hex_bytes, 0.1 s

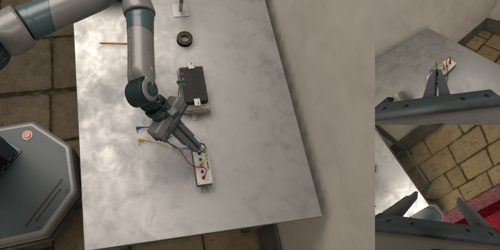R -102 966 -62, 0 100 0, -53 0 -85, 128. L 114 1081 347, 62 71 -34, -49 1 -87, 6. Camera 1179, 8 93 36, 100 -8 0

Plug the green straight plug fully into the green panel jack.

8008008008008008000007FE8128467F89107F6FFF
